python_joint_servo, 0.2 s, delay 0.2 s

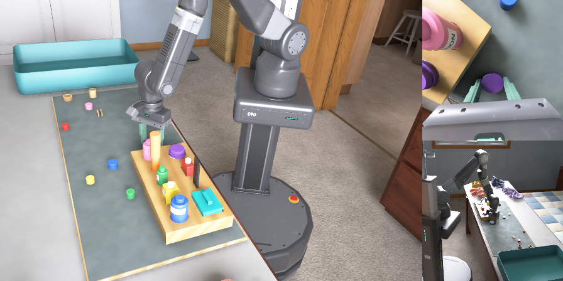R joints 51 57 100 0 23 -31, 283 -377 736, 0 0 -100, -34 -94 0, 48. Torso joints 456. Base. Camera 1246 -162 1400, -83 -3 -55, -8 99 8
arm.servo_j([0.887, 1.000, 1.737, 0.000, 0.402, -0.543])
arm.gripper.move(0.048)
torso.move(0.456)
base.move(0.000, 0.000, 0.000)

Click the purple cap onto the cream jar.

arm.servo_j([0.822, 0.835, 1.792, 0.025, 0.492, -0.499])
arm.gripper.move(0.037)
